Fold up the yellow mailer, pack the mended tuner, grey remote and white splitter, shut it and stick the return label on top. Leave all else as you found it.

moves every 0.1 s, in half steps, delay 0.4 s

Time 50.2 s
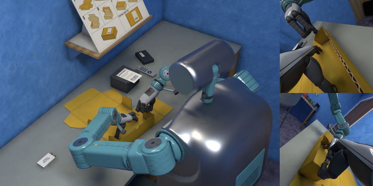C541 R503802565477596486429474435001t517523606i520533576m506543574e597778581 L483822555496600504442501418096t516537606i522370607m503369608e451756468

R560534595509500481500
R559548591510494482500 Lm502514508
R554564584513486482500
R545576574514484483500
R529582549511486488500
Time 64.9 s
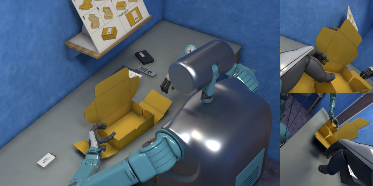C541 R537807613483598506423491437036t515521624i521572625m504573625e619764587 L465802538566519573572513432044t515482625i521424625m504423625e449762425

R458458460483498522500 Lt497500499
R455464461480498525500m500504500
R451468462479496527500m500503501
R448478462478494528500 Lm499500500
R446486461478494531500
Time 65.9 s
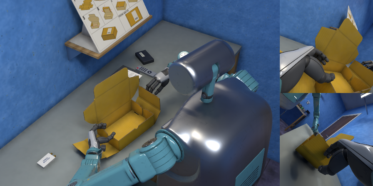C541 R514794593449583477439446442039t515520624i521573625m504575626e610776581 L465801538566519573572513432043t515482624i521424625m504424626e449762425

R464532477531492498500e480496504 Lt497501500
R472534486539498489500i500501500e495488512 Lt497501501
R480534493541504483500
R485530492540510482500
R491528492538514480500
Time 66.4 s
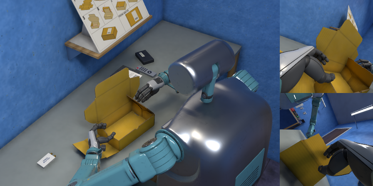C541 R501797582434568468459432440038t515520624i521573625m504574625e597783575 L465801538566519573572513432044t515483624i521424625m504424625e449762425

R492526493537518482500i500498500
R492524493537520482500 Lt498500500m498500501
R491526495537520482500
R491526495536520481500i501497500 Lt498500499
R491526498533522481500t501504500
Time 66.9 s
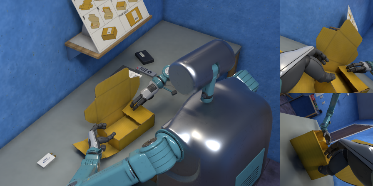C541 R496805580444583498449463423039t515520624i521575625m504574625e599781577 L465802538566519573572513432044t515483625i521424625m504424625e449762425

R492524501530522481500t501507499i500496500m500499500
R493516502519514487500
Rt501507499i499496499m500497500
Rt500505499m500498500 Lt497500500
Ri500498500m500499500 Lm499500500
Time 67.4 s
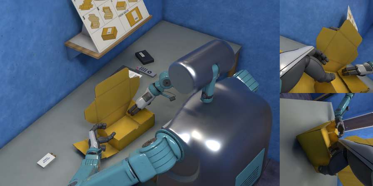C541 R495811580460585534431497427038t515520624i521574625m504574625e598781578 L465801538566519573572513432044t515483624i521424625m504424626e449762425

Rt500503500i500499500
R499500502502500501500t501511498i500494499m500498499
R500500503503500503500t501512498i500493499
R502502504503500503500t501514497i500492498m500497499
R502502504t501514497i500492499m500497500 Lt497501500m498500499
R502500504t501514497i500492499m500497500
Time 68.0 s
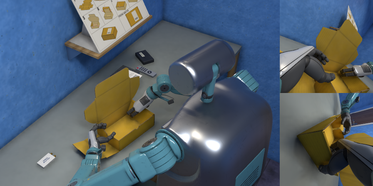C541 R495813580467584544427507432034t515522624i521572625m504571625e596782577 L465801538566519573572513432044t515482624i521424625m504424626e449762425

Rt501513497i500492499m500497500
R502500501t501514496i500490497m500496499
R502500501499498502500t501515496i500489497m500496499
R500500503t501516495i499488496m500496499
R500502503499498502500t501517495i499487496m500496499 Lm499500501
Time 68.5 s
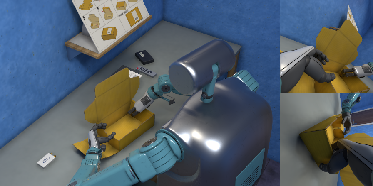C541 R496813581466583545427507432023t515529623i521568625m504567624e597782577 L465802538566519573572513432044t515483624i521424625m504424625e449762425

Rt501518494i499486496m500496499
R500500500t501519494m500495499 Lt497500500
Rt501520494i500485496 Lm499500500
Rt501521493i500484495m500494498
R502500501496496502500t502523492i500483495m501493498
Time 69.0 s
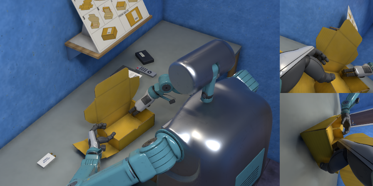C541 R496813582465583544428506431019t515531623i521567624m504564624e598781577 L465801538566519573572513432044t515483624i521424625m504424625e449762425

R503500503492492506500t502524491i499482494
R503500503489490509500t502525491m501492497
R504498501488490511500t502525490i499481493m500492497
R504498501488488511500t502525490i499482494m500492497 Lt497500499
R503498503489488512500t502525490i499482494m500492497
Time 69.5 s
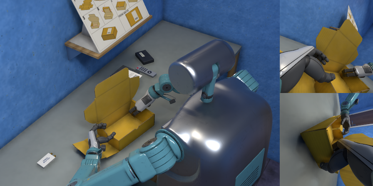C541 R496813582464583543428504430018t515532624i521566625m504563624e599781577 L465802538566519573572513432044t515483625i521424625m504424625e449762425

R503498503489488512500t502524490i499484494m500492497 Lm498500500
R503498503488490511500t502522491i500485494m500492497
R503500503488490511500t502520491m500491496
R505500504489490512500t502516494i500487495m500492497
R503500505491492511500
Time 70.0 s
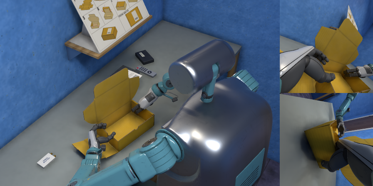C541 R497812582452582531435491424004t515539622i520558623m504559623e604780579 L465802538566519573572513432044t515482624i521424625m504423625e449762425

R502498504493492508500t502520491i499484493m501490495 Lt497501500
R502496501495494506500t502524489i499482492m501489495
R502496501t503528486i499481491m501489494
hold
Lt497500500
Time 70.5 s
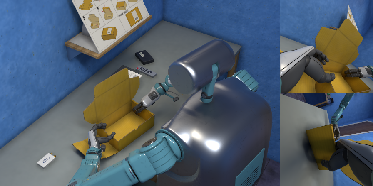C541 R498812583443580519443478421004t515540622i521559624m504559624e605780578 L465801538566519573572513432044t515482624i521424625m504424625e449762425

Lt497500501
R500500497501500498500t501523490i496486494m500491495
R495506493512508489500t500517493i496490496m500493496
R492512491522516484500t500513495i497492497m500494496
R492518491527518487500t500508497i499494498m500495497
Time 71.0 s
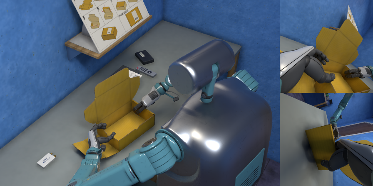C541 R498812583441579517444476421003t516539622i524557624m505558624e606780578 L465801538566519573572513432044t515483624i521424625m504424625e449762425

R492524493525516493500
R494530495518512495500t501508498i500496499m500497499 Lt497500499m499500500
R494526498508508497500t503508498i500498499
R495524496i500499500m500499500
R495522496501500498500
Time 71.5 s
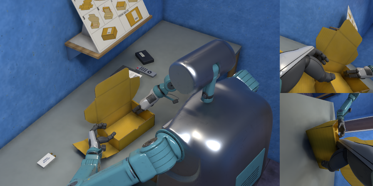C541 R497814582452579537434494425005t513538623i520557624m505557623e605780578 L465801538566519573572513432044t515483625i521424625m504423625e449762425

R495522496i501500500
Ri500499499m499501501
hold
Ri500499500 Lt497502499m499501500
Rt502505499
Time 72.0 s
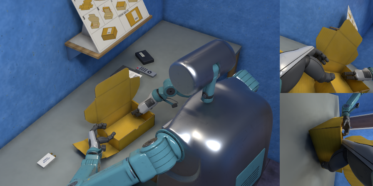C541 R497817582455578544430499429006t512535623i520556624m505556623e604782576 L465801538566519573572513432043t515482624i521424625m504423625e449762425

Rt500501500i501500500m501500499 Lt497502500
Rt500499500i500501500
Rt500499500i500503501m500502500
Rt500499499i500505500m500503500 Lt497502500
Rt500499499i500506501m500504500
Rt502492500i500515502m500509501 Lt497502500
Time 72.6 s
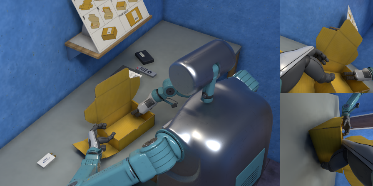C541 R496817582455578543430499428008t512533624i521555623m504557623e604782576 L465802538566519573572513432043t515482624i521424625m504424625e449762425

Rt503490500i500519503m500510502
Ri501521503m500508502
Rt502497500i501520502m500505501 Lm498500500
Ri502518502
Ri502516502
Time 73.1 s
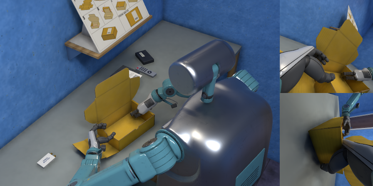C541 R496817582455578543430499428020t513527624i520560623m505564624e603782576 L465801538566519573572513432044t515483624i521424625m504424625e449762425

R503512500
R504500498
R507480492i503508501
R512452486i502502500 Lm499499500
R519426482i500491500
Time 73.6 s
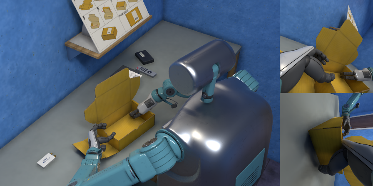C541 R496817582454578543430499428036t515522624i520576625m505571625e604782575 L465801538566519573572513432044t515483624i521424625m504424625e449762425

R524412479i499488499
R517414472493504496500i499489499
R496432465479514487500
R473458464466524481500
R458482466460530476500
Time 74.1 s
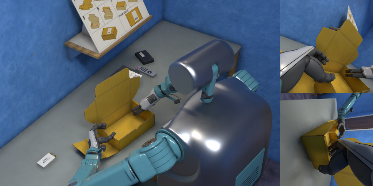C541 R500805578455578544430500428038t515522624i522580626m505571625e606780577 L465801538566519573572513432044t515483624i521424625m504424625e449762425

R453498469456530475500
R453502472457528476500
R460502476465526480500
R469502481473520485500 Lt497501501m499499501
R481504489482512490500
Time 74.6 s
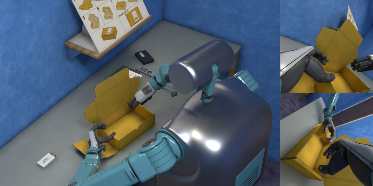C541 R496793569474592529418495443034t515522624i522572625m505571625e593779579 L465801538566519573572513432044t515483624i521424625m504424625e449762425

R490502496491506495500
hold
Lt498501499
hold
R500516500 L498500499489500501500t499496499m499501499
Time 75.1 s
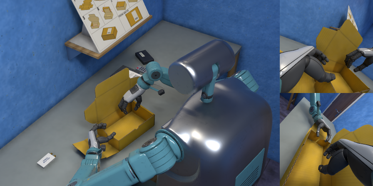C541 R489794563492599507409496459034t515522624i522572625m505571625e577779576 L465802538566519573572513432044t515483625i521424625m504424626e449762425

R502546501 L493480496472500502500t500488499i500505500m500504499
R502566501 L489466491464504505500t502478495i500512498m500507498
R500560503 L489464488468510512500t503471491i499518496m500510497
R502550501 L486472485476514516500t500508501i500498501m500499501
R502544501 L483478486477514517500t499517504
R502536501 L484482488481512515500m500495502
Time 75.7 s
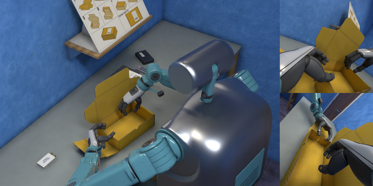C541 R489798563493599507409496460034t515522624i522572625m505571625e578780575 L464800538565526571572507431039t514479624i521425625m504425625e448760423

R500520500 L491490492
R500506500
hold
R500500500 L500500500
R502510501 L492494491497502516500
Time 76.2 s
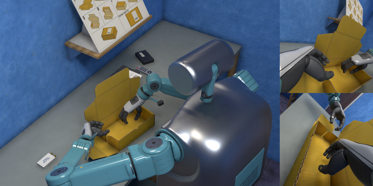C541 R489811563493599507409496460034t515522624i522572625m505571625e582784572 L460794533567550555564499423035t515477624i521428626m504427626e441739424

R503526500 L479482476492504543500
R503534497 L468476467487510560500
R503532497 L465478464483516562500
R500520500 L464482468480520557500
R502514501 L465488470479526551500
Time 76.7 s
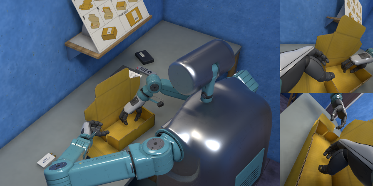C541 R489812563492599507409496460034t515522624i522572625m505571625e583784571 L459793532565554553563501423037t515479625i521427626m504427626e441736423

Rt500500501 L464492468478532547500e499448504
L464498468477536544500e500464503
L465504467480542538500e501476498
L464508468483548535500e501490498
L462516467486552531500
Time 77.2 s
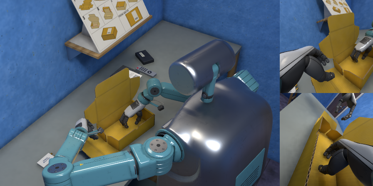C541 R490817563492599507409496460034t515522624i522572625m505571625e584785570 L450790522534587535545517412037t515479625i521427626m504427626e442726417

Rt499500500 L464522466491556529500
L462526464496560526500
L462530464500562524500
Rt499500501 L461534463507564522500
L460536460514568520500
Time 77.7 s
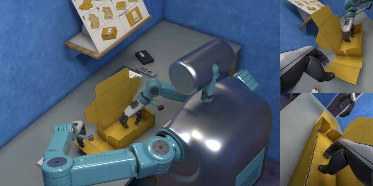C541 R490817563493599507409496460034t516522624i522572625m505571625e584785570 L439791512510599510503510401037t515479625i521427626m504427626e442721417

L474546475514552515500
L497562500508526507500e496524520
L518552521504508501500
L528524532505502497500
L532492536512500492500
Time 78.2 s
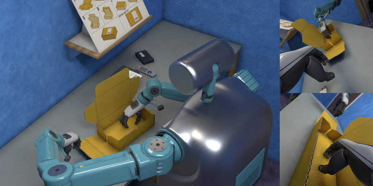C541 R490817563493599507408496460034t515522625i522572625m505571625e584785570 L429799502495599512448508415037t515479625i521427626m504427626e442730416

L537470537517502486500
L538458541520504483500m500493501
L540458543520504483500
L540464546523502483500m500493501
L539468547526504480500
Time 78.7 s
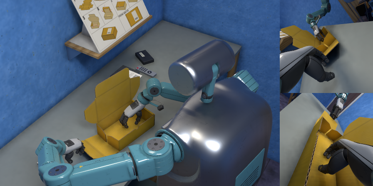C541 R490817563493599507409497460034t515522625i522572625m505571625e583785570 L433807506497598521438515423035t515479625i521428626m504432624e441734420

Rt500501499 L539474550530506478500e507548514
L539482553531506477500e511566518
L541494554533506478500m500500501e516576524
L539502555534508479500e522582533
L539510555532508488500m500501500e527582539
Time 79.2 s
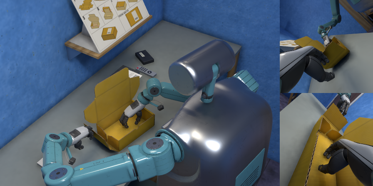C541 R490817563493599507408496460034t515522625i522572625m505571625e583785570 L444796518513590541441540430039t515480625i521427626m504425625e442739421

L539518553527510497500e530574545
Rt500501501 L533526547516510512500m500502499e524554542
L524532539503508527500e514528536
L516534530493504536500i500499500
L511534523484500539500
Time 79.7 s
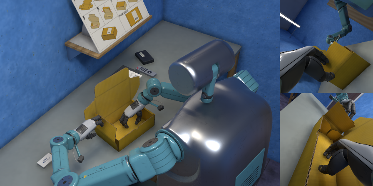C541 R490817563493599507408497460034t515522624i522572625m505571625e583785570 L455794533531571563446568450039t515480625i521427626m504425626e446758428

L507532517480494541500i500500499
L505528512481486540500
L505526510483482538500
L506526508483480538500
L505524507484482534500i500502500e472424532
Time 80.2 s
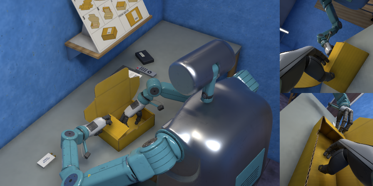C541 R490817563493599507408496460034t515522624i522572625m505571625e584785570 L461801542518576563429554455039t515480625i521426626m504426625e448763436

L505520507486484528500e481438537
L503520505486486525500e495478530
L503524505483484525500e508524521
L501526508482480527500t501499499i500502501e516544527
L498520509486482522500t501498499
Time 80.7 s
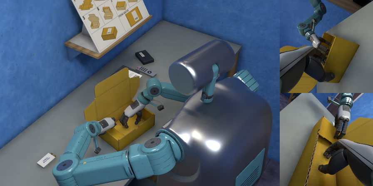C541 R490817563493599507408496460034t515523624i522572625m505571625e583785570 L461808544482585549424520438039t515480625i521425625m504426625e442749440

L495510506492490512500i501502501
L496504502
Lt500497500i501502500
Rt500500501 Lt500499500i500505499
Rt500500501 L496502502502500501500t500501500i499503499m500505500
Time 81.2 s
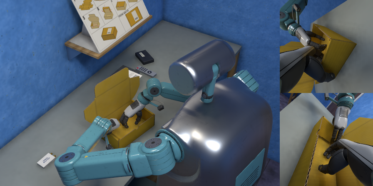C541 R490817563493599507408496460034t515523624i522572625m505571625e583785570 L461813545457584534432495427040t515481624i521426626m504426625e443751447

Rt500499500
Rt500500499 L494502500502500501500m500505500
L493502499i500501500m500505500
L493502496m500505500
L493500496t500499500m500501500
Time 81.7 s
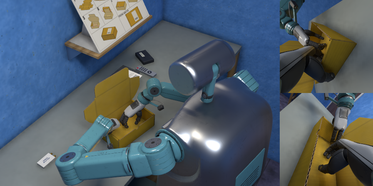C541 R490817563493599507408496460034t515523625i522572625m505571625e583785570 L461813545455583532433493426038t515481624i522428626m504427625e443752447

L493500496t500493500i500505499m500502499
Rt500500501 L494500498501502498500i500506499
Lm500503499
Lt500496499i500506499m500504499
L498502499t500496499m500504499
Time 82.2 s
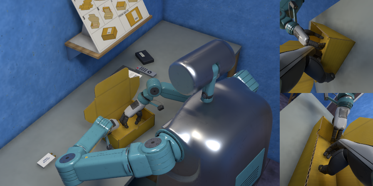C541 R490817563493599507409496460034t515522624i522572625m505571625e584785570 L460813545455583533433493426036t515481624i521427626m504432626e443752446

Lt500496499i500506499m500504499
Lt500495499
Lt501495499i500506499m500503499
Lt501493499m500504499
Lt501492499i499506499
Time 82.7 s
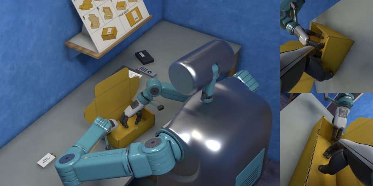C541 R490817563493599507408496460034t515522624i522572625m505571625e583785570 L459813544456583534433494426026t515474624i521431625m504435625e443751445

L498500499504504495500t501491498i499506498m500504499
L497500497508508491500t501489497i499508498m500505499
L497500495511510488500t501488497i500508498
L497498495512512489500t501488497i500509498m500506499
L500498494511512488500t502487497i500510498m501506498
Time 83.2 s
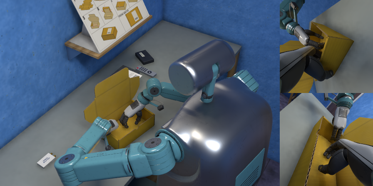C541 R490817563493599507409496460034t515522624i522572625m505571625e583785570 L459813544456583534433494426021t515472624i521434625m504437625e443751445

L497498495511510488500t502486496i500511497m501507497
L498500493511512488500t502484495i500511497m501508497e493476496
L497500495509510489500t502483495i500512496m500508497
Rt499500500 L494500498509508489500t502482495i499513496e502508489
L494500498511508491500t502482494m500509496
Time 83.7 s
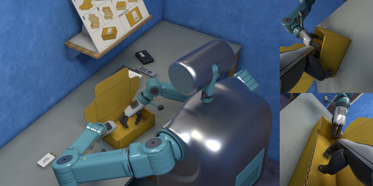C541 R490817563493599507408496460034t515522624i522572625m505571625e583785570 L459812543467583545426507433018t515470623i521436625m504439625e442748441

L493498496509508492500t502481494i499515495
L493498496509508492500
L494498498505506494500t502481493i500517494m500511495
Rt499499501 Lt501480493
L497498500501502498500
